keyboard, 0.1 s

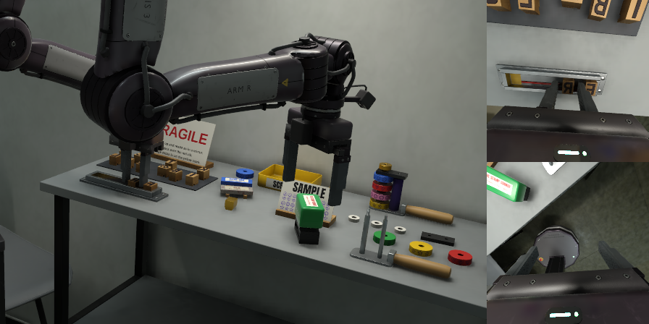R 143 357 1033, 0 100 0, 55 0 -84, 110. L -196 498 1389, 0 100 1, 90 1 -44, 35. Base. Camera 1329, 3 30 95, 100 -9 0

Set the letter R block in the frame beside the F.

L> z2
